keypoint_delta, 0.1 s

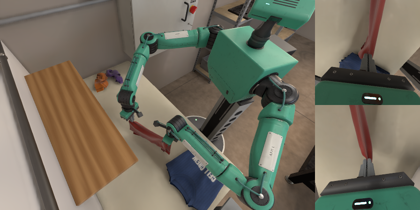R -116 802 461, 5 100 -3, -53 1 -85, 2. L 100 798 326, -8 100 5, 52 0 85, 2. Base. Camera 1776, 4 81 58, 100 -5 0

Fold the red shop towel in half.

R500500500497500496501500504 L500500500498500496503500503 B500500500
